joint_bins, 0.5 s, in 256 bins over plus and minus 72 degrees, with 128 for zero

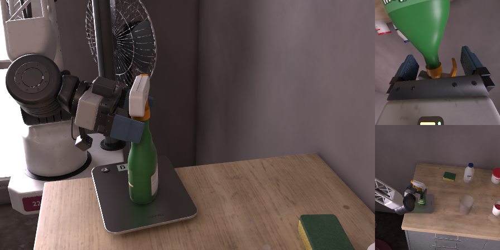R joints -7 -14 25 129 96 63 -137, 540 227 174, 27 92 -28, -96 28 0, 94. Camera 1200 168 498, -87 19 -46, 21 98 1

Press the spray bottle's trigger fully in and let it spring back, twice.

135 125 128 131 122 133 129 255
